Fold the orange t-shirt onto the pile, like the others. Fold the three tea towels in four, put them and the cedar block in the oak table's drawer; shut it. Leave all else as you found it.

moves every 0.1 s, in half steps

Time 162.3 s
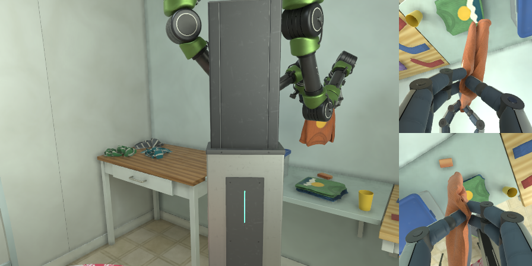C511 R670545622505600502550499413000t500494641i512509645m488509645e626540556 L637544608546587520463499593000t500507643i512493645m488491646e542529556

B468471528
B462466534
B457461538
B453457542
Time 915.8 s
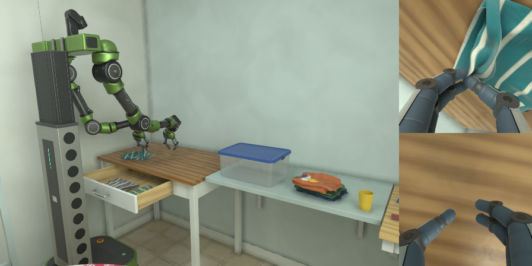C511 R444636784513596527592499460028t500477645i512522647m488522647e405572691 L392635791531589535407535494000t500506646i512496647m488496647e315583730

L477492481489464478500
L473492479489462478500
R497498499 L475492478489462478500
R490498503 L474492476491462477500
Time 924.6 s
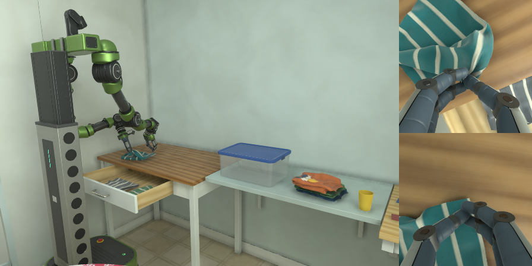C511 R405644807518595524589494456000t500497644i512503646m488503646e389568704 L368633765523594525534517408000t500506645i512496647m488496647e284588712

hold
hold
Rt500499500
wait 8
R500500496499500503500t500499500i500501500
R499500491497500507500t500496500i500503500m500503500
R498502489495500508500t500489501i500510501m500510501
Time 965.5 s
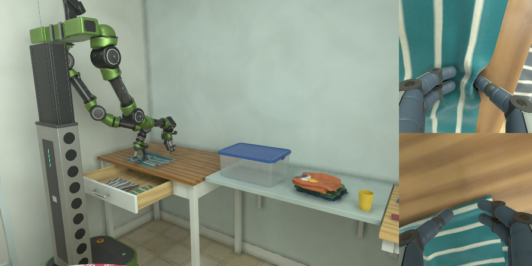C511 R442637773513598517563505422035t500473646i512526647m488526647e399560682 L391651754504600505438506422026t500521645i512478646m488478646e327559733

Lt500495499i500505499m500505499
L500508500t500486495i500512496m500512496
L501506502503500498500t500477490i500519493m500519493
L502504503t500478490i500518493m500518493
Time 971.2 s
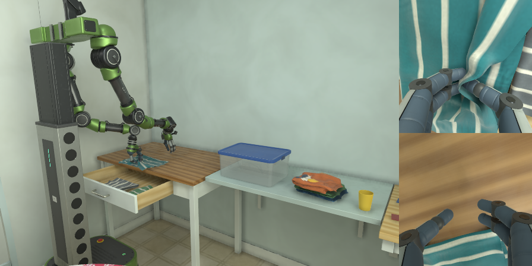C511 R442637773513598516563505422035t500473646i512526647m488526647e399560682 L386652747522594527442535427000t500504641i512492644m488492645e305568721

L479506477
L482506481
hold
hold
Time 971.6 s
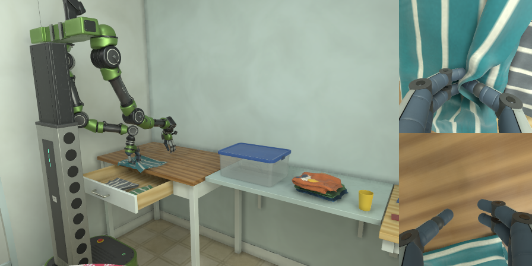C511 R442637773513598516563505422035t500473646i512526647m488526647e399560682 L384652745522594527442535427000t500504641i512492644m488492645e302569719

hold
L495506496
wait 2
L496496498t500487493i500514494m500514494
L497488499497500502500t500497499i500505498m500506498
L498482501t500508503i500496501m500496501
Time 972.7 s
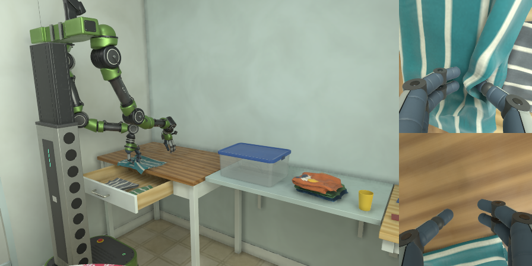C511 R442637774513598516563505422035t500473646i512526647m488526647e399560682 L383649744520595525441532426019t500519646i512483647m488483647e302569720

L491494489497500502500t500502500i500497500m500497500
L487496487497500502500t500507500i500492500m500492500
L487496487t500504500i500496500m500496500
L488496484502500499500t500507500i500493500m500493500
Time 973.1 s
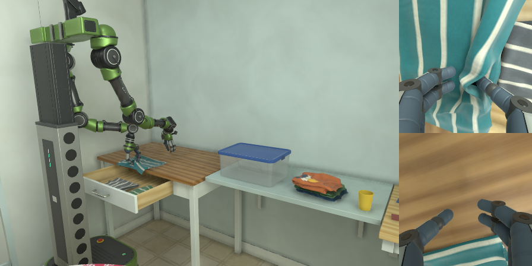C511 R442637773513598516563505422035t500473646i512526647m488526647e399560682 L382648743519595524441530425032t500525646i512476646m488476647e301569719

L487494482506500494500t500503500i500497500m500497500
L483494480509500492500t500505500i500494500m500494500
L482494478511500491500i500496500m500496500
L479494477511500491500t500505500i500494500m500494500
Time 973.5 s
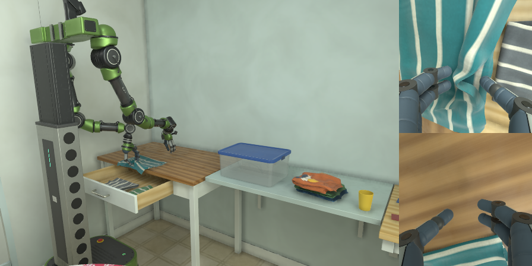C511 R442637773513598516563505422035t500473646i512526647m488526647e399560682 L380647740522594527442535427042t500530646i512471647m488471647e296569717

L481494476511500491500t500504500
L478496476513500490500
L480498475516500488500
L478500476519500484500
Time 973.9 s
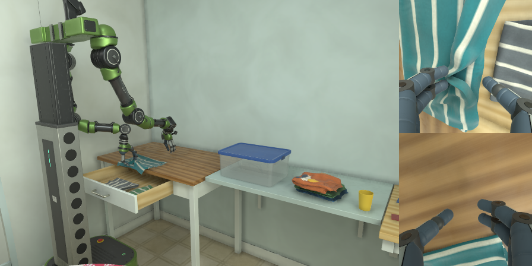C511 R442637774513598516563505422035t500473646i512526647m488526647e399560682 L377647736527590534444543430049t500534646i512467646m488467647e289570715

L480498475519500484500
L478498476519500484500
L480498475517500485500
L485500483513500490500
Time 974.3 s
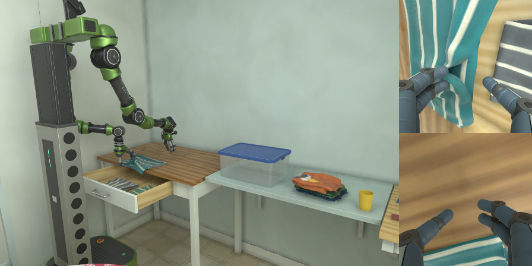C511 R442637773513598516563505422035t500473646i512526647m488526647e399560682 L374646732534583543448555435050t500534646i512467646m488467647e280569715

L491500489508500493500
hold
hold
hold
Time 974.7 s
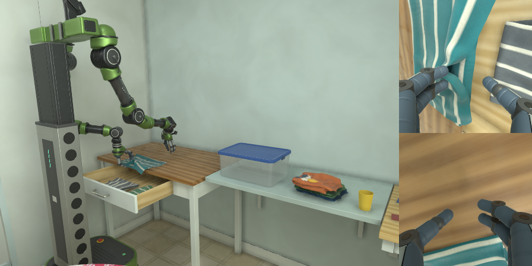C511 R442637774513598516563505422035t500473646i512526647m488526647e399560682 L373646731537581546450559437050t500534646i512467646m488467647e278569715

L503496505t500503500i500497500m500498500
L506494510498500501500t500504500i500496500m500496500
L511492514t500505500i500495500m500495500
L512494516
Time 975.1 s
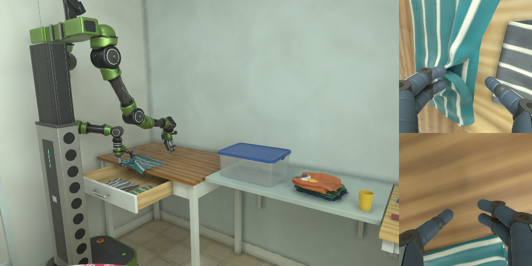C511 R442637774513598516563505422035t500473646i512526647m488526647e399560682 L374646733536581546450558436057t500538646i512463646m488464647e279569715

L514494515498500501500t500504500i500496500m500496500
L511496514t500504500i500496500m500496500
L510496513499500503500t500505500i500495500m500495500
L510500513499500503500
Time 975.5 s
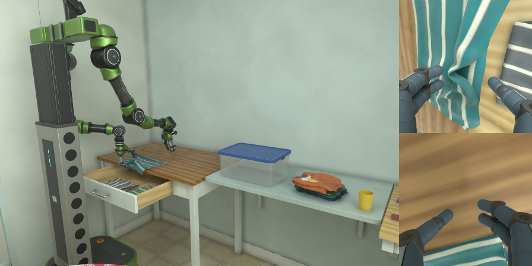C511 R442637774513598516563505422035t500473646i512526647m488526647e399560682 L376645735536582545449557436067t500543646i512459646m488459647e281569715

L510502513498500504500t500504500i500495500m500495500
L510508513495500503500t500504500m500496500
L510512513493500504500t500505500i500495500m500495500
L509518511493500504500m500496500
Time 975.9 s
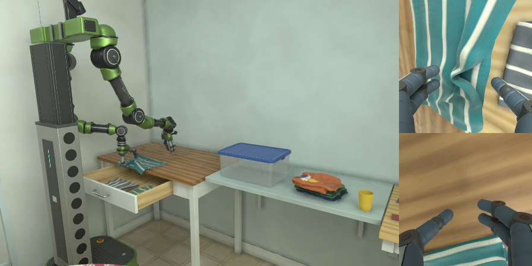C511 R442637774513598516563505422035t500473646i512526647m488526647e399560682 L378647738534584543448554434076t500547646i512454647m488454647e284570715

L507520512494500506500t500505500i500495500m500494500
L508520509494500506500t500502500i500498500m500498500
L505518509m500499500
L507516508495500503500
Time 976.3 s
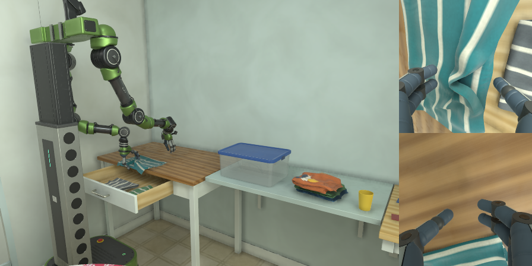C511 R442637774513598516563505422035t500473646i512526647m488526647e399560682 L379650740531586540447551433082t500550646i512451647m488451647e289570716

L504512507495500503500t500493500i500506500m500505500
L504512507495500503500t500497500i500503500m500503500
L503510505495500503500t500495500i500505500m500504500
L503508505495500503500t500486498i500511499m500511499
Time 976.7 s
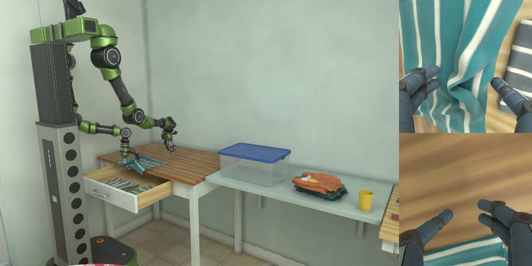C511 R442637774513598516563505422035t500473646i512526647m488526647e399560682 L380652741530588537446548431073t500545646i512456647m488455647e292570716

L502506503t500497500i500503500m500502500
L501504502498500504500t500488498i500510499m500509499
L500504500500500500500t500504500i500498500m500499500
L499502498503500498500t500500501i500500501m500501500
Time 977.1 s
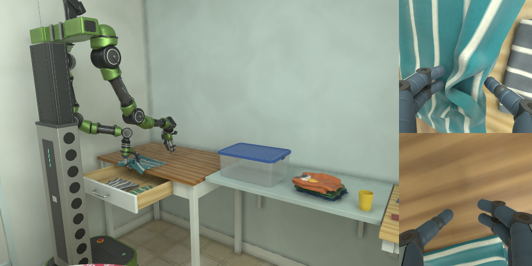C511 R442637774513598516563505422035t500473646i512526647m488526647e399560682 L381653741529589536445546430059t500538645i512462646m488461646e294569717

L498500497508500493500t500503501i500499501m500500501
L497500495509500492500t500498500i500503500m500504500
L494500494509500492500t500493499i500505499m500505499
L494500494509500492500t500497500i500503500m500503500
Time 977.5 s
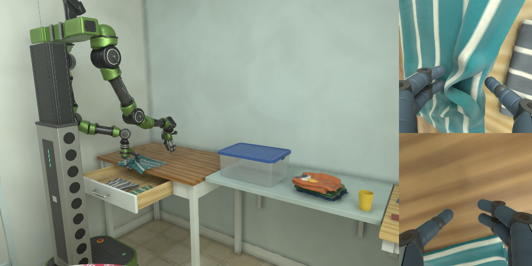C511 R442637773513598516563505422035t500473646i512526647m488526647e399560682 L380653741532586540447552433054t500536645i512464646m488464646e291570716

L494500494509500492500t500496500i500503500m500503500
L493500492509500492500t500489498i500509499m500509499
L493500492509500492500t500496500i500505500m500505500
L493500492510500494500t500496500i500504500m500504500
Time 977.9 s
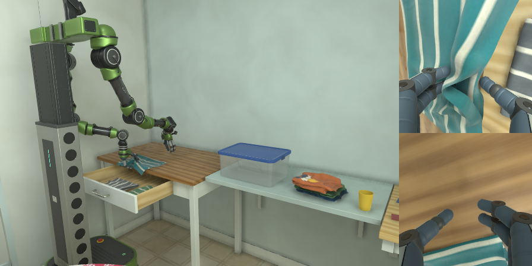C511 R442637773513598516563505422035t500473646i512526647m488526647e399560682 L380654740536582545449557436042t500529645i512470646m488470646e288570715

L496500493508500493500
L494498494507500496500t500488498i500508499m500508499
L494498494506500494500t500478493i500516496m500516496
L493496492507500496500t500474490i500521494m500521494
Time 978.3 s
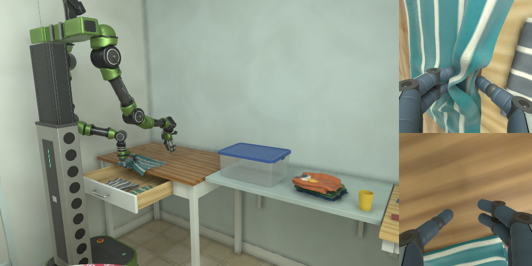C511 R442637773513598517563505422035t500473646i512526647m488526647e399560682 L378654739538579548451561438023t500520643i512480644m488480644e285570715

L496492493506500494500t500477491i500518495m500518495
L501490497506500494500t500481493i500513497m500512497
Lt500490498i500506500m500506500
L503496501t500495500i500502501m500502501
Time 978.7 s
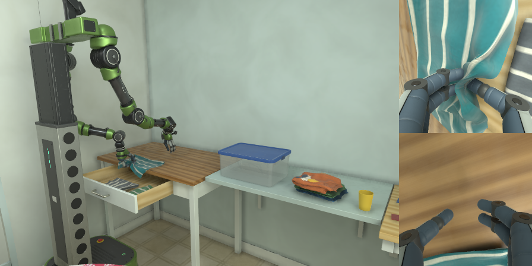C511 R442637773513598517563505422035t500473646i512526647m488526647e399560682 L378653738539577550452564439002t500509640i512490643m488490642e283569715

Lt500498501i500499501m500499502
Lt500501502i500497501m500497502
Lt500503503i500496502m500496502
Lt500502502
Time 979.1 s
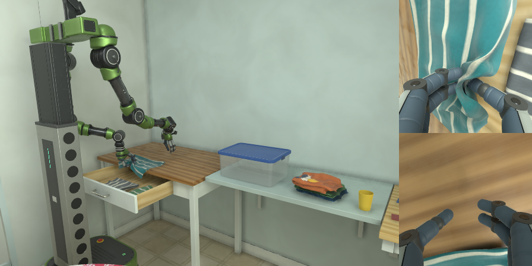C511 R442637773513598517563505422035t500473646i512526647m488526647e399560682 L378652738540577550452564440006t500511642i512487645m488487645e283569715

Lt500503502m500497501
Lt500503502
Li500499501m500498501
Lt500504503
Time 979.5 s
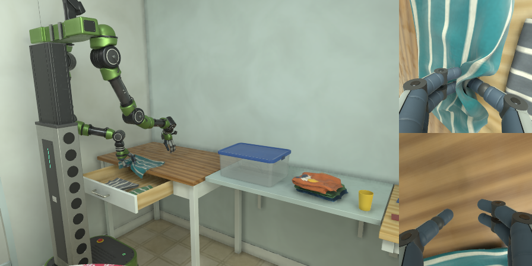C511 R442637773513598517563505422035t500473646i512526647m488526647e399560682 L378652738540577550452564440009t500511643i512485646m488485646e283569715

Li500499501
Lt500504502
R497498499
R474500499498496501500 Li500499500m500499500
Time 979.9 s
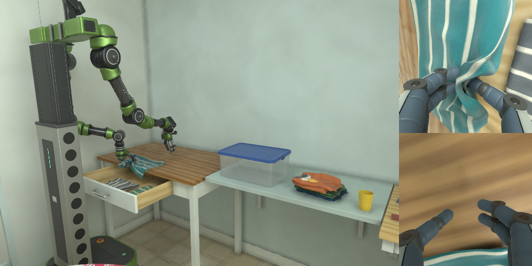C511 R442637773513598517563505422035t500473646i512526647m488526647e399560682 L378652738540577550452564440009t500511643i512485647m488485646e283569715

R447500497496490500500t500499500i500501500m500501500 Lt500505502i500501500m500500501
R424502494494486501500 Li500501500
R417502494493484500500 Lt500505502i500503500m500502500
R419502493491484501500 L502502503t500501501i500503499m500503499
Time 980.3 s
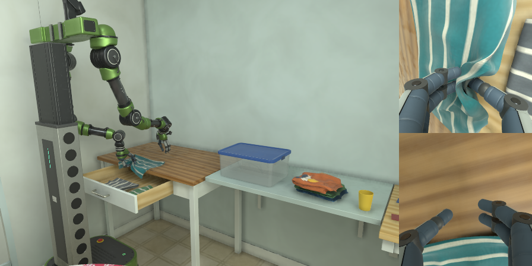C511 R432638773512598515568503426037t500473646i512526647m488526647e395562680 L378652738540577550452564440010t500512643i512486647m488485647e283569715

R421502493491484501500 Lt500499500i500504498m500504498
R429504494492486502500 L501500502i500503499m500503499
R433506493494486501500 L501500502498500501500
R440506494494486501500 L501498502
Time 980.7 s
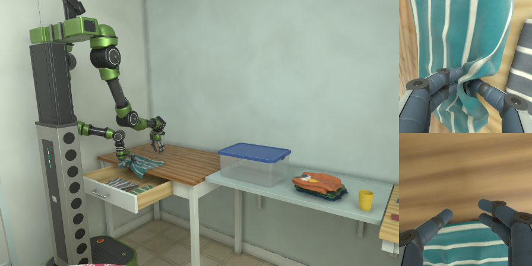C511 R419639772510599511574499433037t500473646i512527647m488527647e390563678 L378652738540577550452563439006t500512643i512489645m488488645e283569715

R445506491494486501500 L501498502497500502500
R453506491494488501500 L501496502
R454508490495494503500 Lt500497500i500501500m500501500
R458508492 L501496502499500503500t500496499i500502499m500502499
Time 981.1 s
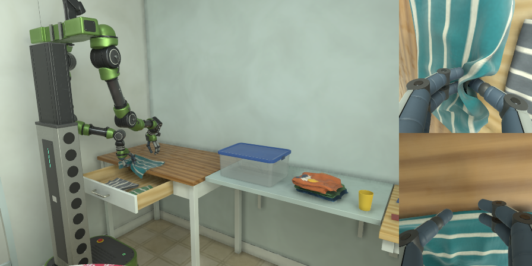C511 R411640771509599508578498438037t500473646i512527647m488527647e388564677 L378652738539578549452562438006t500512644i512489646m488489645e283569715

R460510491497500502500 Lt500498500i500501500m500501500
R464512491497500502500 L503498501498500501500t500498500
R466514490 L503498501
R469516491498500504500 L503498501498500501500i500501500
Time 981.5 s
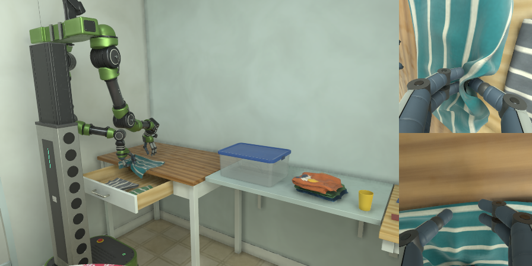C511 R405642769508599506578498438037t500473646i512527647m488527647e386564676 L378651738538579548451561438005t500512644i512490646m488489645e284569715

R472518491 Lm500501500
R479518492498500504500 L503496501t500497499
R483518491 Li500501500
R489514493
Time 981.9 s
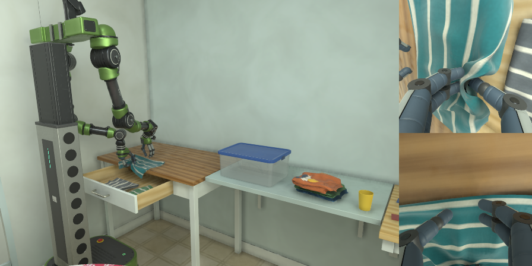C511 R401645768506600505578498438037t500473646i512527647m488527647e385565676 L378651738537580547450560438005t500512644i512490646m488490645e284569715

R492508495498500501500 Lt500496499m500501500
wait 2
R499498498 Li500502500
hold
R499502498 Li500502499
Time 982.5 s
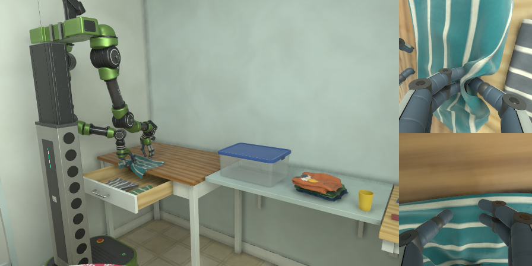C511 R401646768506600504578498438037t500473646i512527647m488527647e385565676 L378651738537580547450560438005t500512645i512491646m488490646e284569715

R502510499 Lm500501499
R502518499498500501500 Lt500495498
R502522499 Lm500501500
R500520500498500501500
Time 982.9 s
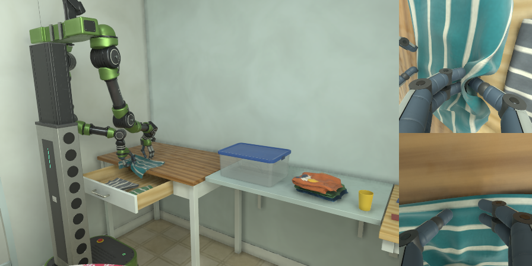C511 R401648768505600503578498438037t500473646i512527647m488527647e385564677 L378651738537580547450560438004t500512645i512492645m488491645e284569715

R500518500 Lt500495499
R500516500
R499514498
R499512498
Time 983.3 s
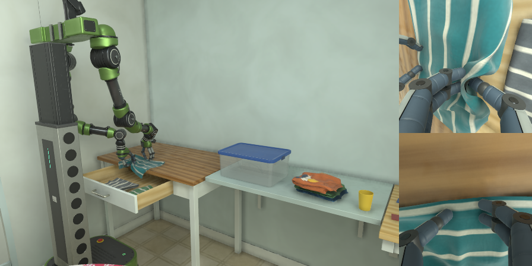C511 R401651768505600503578498438037t500473646i512527647m488527647e386563679 L378651738537580547450560438004t500512645i512492645m488491646e284569715

Li500501500m500501500
Rt500503499i500498499m500497499
Rt500509497i500493498m500492498 Lt500495498m500502499
Rt500517494i500487496m500486496
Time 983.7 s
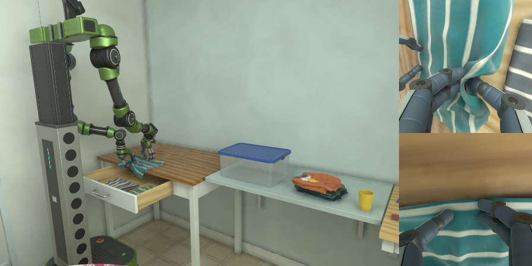C511 R401651768505600503578498438032t500475644i512525646m488525646e386563679 L378651738537580547450560438003t500512645i512492645m488491646e284569715

Rt500524490i500482494m500481494
Rt500520492i500483495m500482495
Ri500488497m500487497 Lm500501500
Rt500511496i500489497m500489498
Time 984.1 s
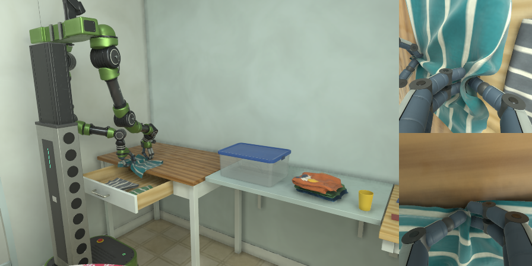C511 R401652768505600503578498438001t500493638i512511642m488511641e386563679 L378651738537580547450560438003t500512645i512492645m488491645e284570715

R499500498499500498500t500507499i500493499m500492499
hold
Rt500505499i500494499m500494499
Rt500509497i500490497m500490497
